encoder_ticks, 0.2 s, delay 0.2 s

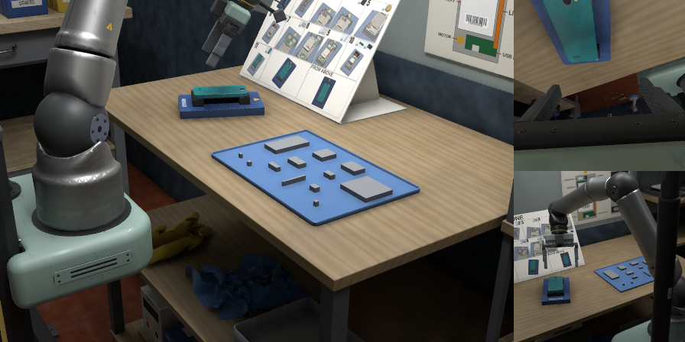R joints -33 25 -16 94 27 88 35, 427 236 138, -47 22 -85, -42 -91 0, 110. Torso joints 381. Camera -277 -1045 531, 49 77 -42, 84 -54 0
1672,2331,1864,3113,2354,3048,2442,110,381

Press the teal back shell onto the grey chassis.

1661,2259,1853,3136,2337,3092,2463,110,381
